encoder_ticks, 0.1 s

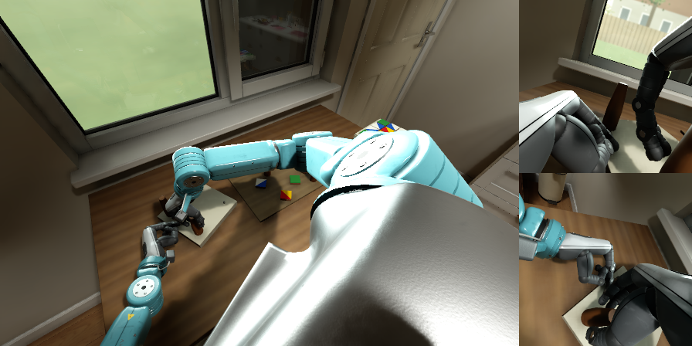R joints 42 49 -52 116 45 -82 40, 421 -218 865, -29 -7 -96, 93 23 -30, 34, tips 15 22 124, 21 71 125, 4 72 125. L joints 38 -6 -70 52 -68 -13 167, 499 -200 810, 12 -88 -46, -99 -6 -16, 0, tips 21 -44 80, 19 -39 121, 6 -43 74. Torso joints 327. Base. Head -57 47. Camera 103 -67 1383, 37 -58 -73, -84 -54 0
2528,2604,1455,3371,2561,1116,2500,34,15,22,124,21,71,125,4,72,125,2482,1978,1254,2641,1273,1898,3944,0,21,-44,80,19,-39,121,6,-43,74,327,0,0,2048,1394,2578

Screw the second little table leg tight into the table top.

2570,2624,1425,3324,2700,1199,2145,35,15,22,124,21,72,125,4,72,125,2478,1977,1254,2629,1259,1900,3949,0,22,-45,81,18,-40,122,6,-43,74,326,0,0,2048,1394,2578
